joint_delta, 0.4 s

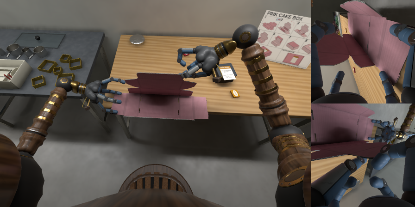R joints 55 44 -65 117 88 -94 -5, 582 -93 271, -5 71 -70, 57 60 57, 14, tips 0 0 179, 34 0 132, 0 34 132, -34 0 132. L joints 84 40 -90 89 108 -85 -43, 565 243 74, -1 -93 -37, -71 26 -65, 162, tips 0 89 180, 93 0 179, 0 -93 179, -89 -6 180. Torso joints 361. Base. Camera 101 4 809, 51 2 -86, 5 -100 0

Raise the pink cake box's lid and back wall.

R618402406602464446509501t500499500i500500501m500499501r500500500 L503481506470524489463511t500512498i500500500m500501500r493513498 B500500500
